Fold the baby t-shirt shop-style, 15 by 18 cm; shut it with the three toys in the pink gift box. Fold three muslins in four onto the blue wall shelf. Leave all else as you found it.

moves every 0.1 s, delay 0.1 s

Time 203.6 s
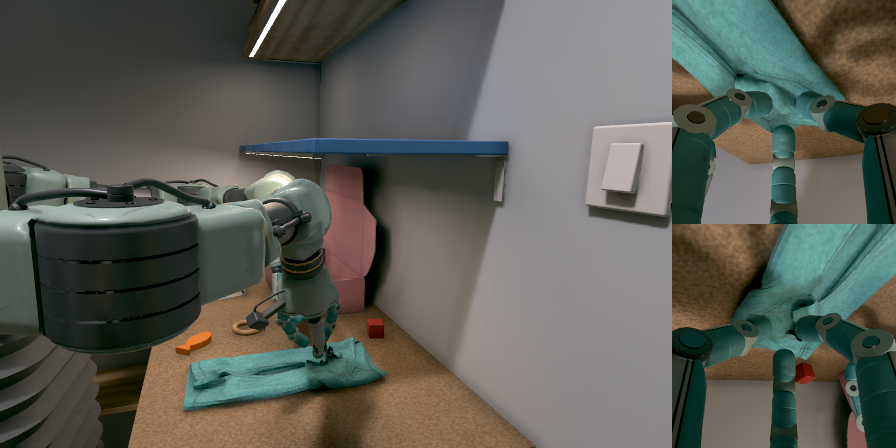C510 R489577405510593536472468590023t500480647i516510647m483510646e463521317 L483577436525593472485532593023t500520647i517490647m483490647e414533494

R463490484492497495500 L459490493510503500500i504498500
R465491484492497497500t500495500i505503500m495503500 L461490493509503501500t500505500i505497500m495497500
R466491485492496499500 L463491493508503503500
R467491486491495501500t500495500i505503500m495503500 L464491493507504504500t500505500i505497500m495497500
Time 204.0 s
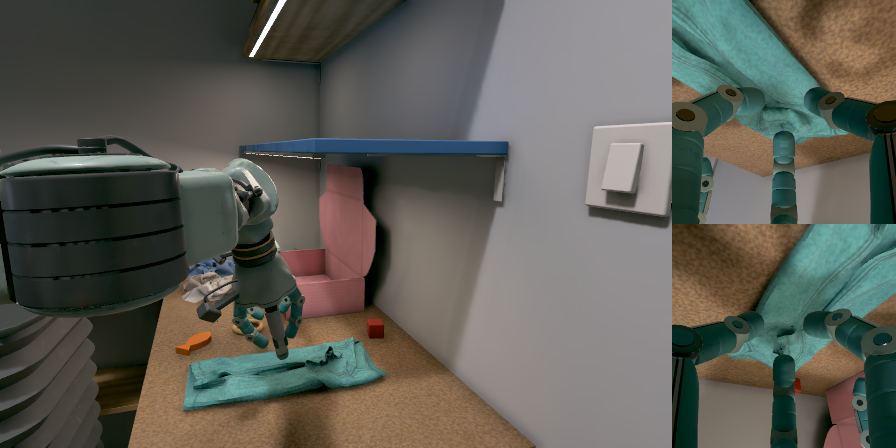C510 R476573398515595527466479592035t500474647i522513647m478513646e462514313 L468574434525595483489520597035t500526647i522487647m478487647e411528498

R467491487491495502500t500496500 L464491493506505506500
R467492487491494504500t500494500i505503500m495503500 L463492493506506508500t500506500i505497500m495497500
R467493487491494506500 L464492494506507510500t500504500
R468493487491493507500t500495500i504502500m495503500 L465493494505507510500t500505500i505497500m496498500
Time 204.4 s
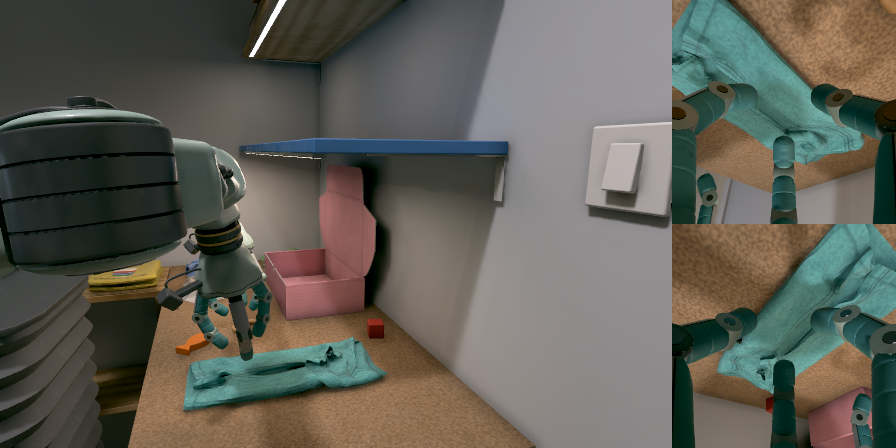C510 R464570393510598516460489591046t500469647i527516647m473515646e461508313 L454571432517598490495511599046t500532647i527485647m473484647e411523499

R471495488492494507500i503502500 L468494494504507510500i503498500
R476496490493494506500i503502500 L474496495503506509500i503498500m497498500
R483497493495496505500t500499500i502501500 L482497496502504507500t500501500m498499500
R490498496 L489498498501502504500
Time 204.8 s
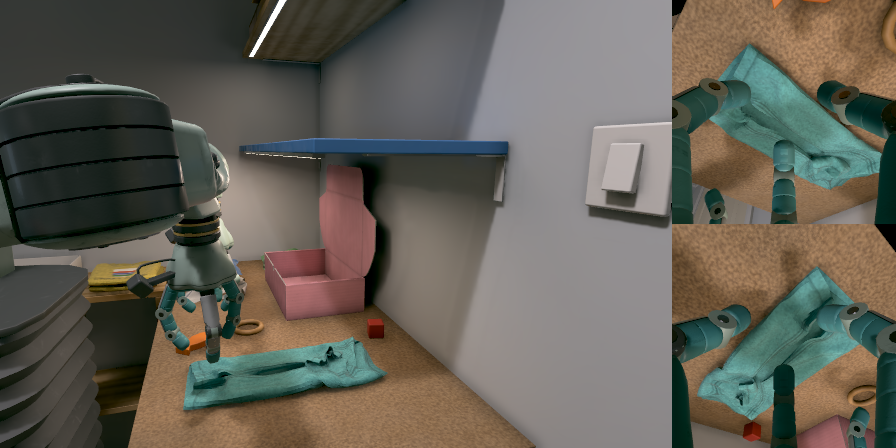C510 R453569389501600507454494589055t500465647i531518647m469518647e461505315 L442569430504600494502505600055t500535647i531482647m470482647e412519497

R495499498499499501500
hold
L499499499
hold
Rt500501500i499499500 Lt500499500m501500500
R499500500500502500500m501500500 L499500499500499500500i499501500
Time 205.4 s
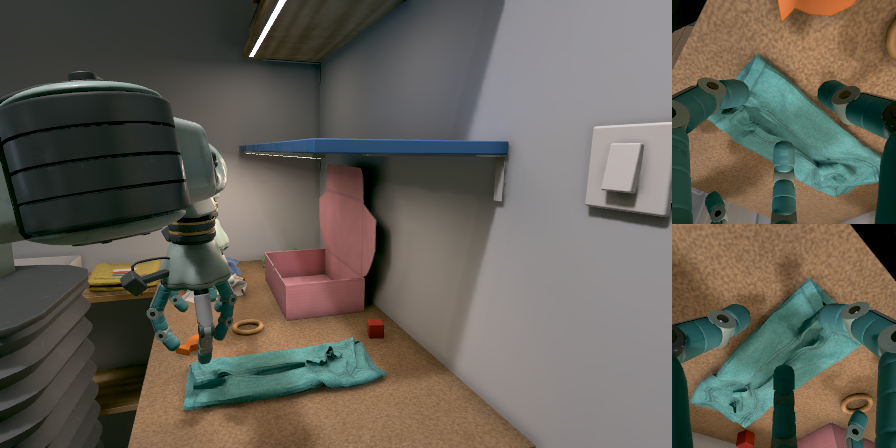C510 R451569388499600505453495588055t500464647i531518647m469518647e461504316 L441569430502600495503505600056t500536647i531482647m469482647e413518497

R498502501500503500500t500503500i497498500m503498500 L499502498500497500500t500496500i497502500m503502500
R497506503499506501500t500505499i494497498m506497499 L498506497501494501500t500497499i496502499m504502499
R496509504499508501500t500502500i498499500m502499500 L498510495501492501500t500491498i489506497m511507497
R496513504499509500500t500502499i497499499m502499499 L498513495501491501500t500496500i496502500m504502500
